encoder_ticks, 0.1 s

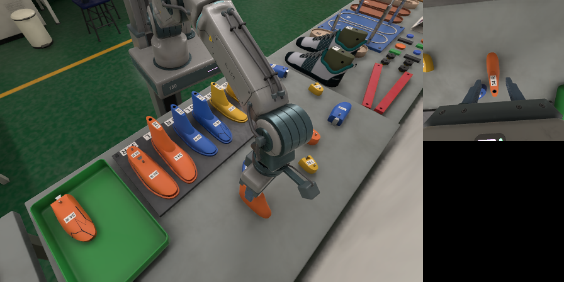R joints 14 55 10 57 -9 69 -14, 719 -116 78, 0 -1 -100, 16 -99 1, 55. Torso joints 515. Base. Camera 830 -324 563, -49 33 -81, 57 82 -1
2211,2669,2158,2699,1947,2832,1884,55,515,0,0,2048

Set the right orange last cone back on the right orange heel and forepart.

2211,2679,2157,2706,1947,2816,1884,55,515,0,0,2048
